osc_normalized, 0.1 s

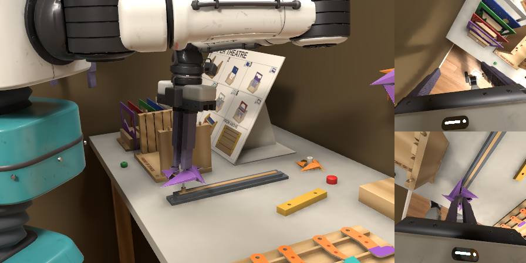R 328 -199 87, -13 5 -99, -34 -94 0, 13. L 515 239 204, 0 0 -100, 0 -100 0, 128. Base. Camera -422 -598 416, 86 41 -30, 42 -91 -4

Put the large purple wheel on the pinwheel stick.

[0.003, 0.001, -0.034, 0.000, 0.000, 0.000, 0.85, 0.000, 0.000, 0.000, 0.000, 0.000, 0.000, -1.00, 0.000, 0.000, 0.000]
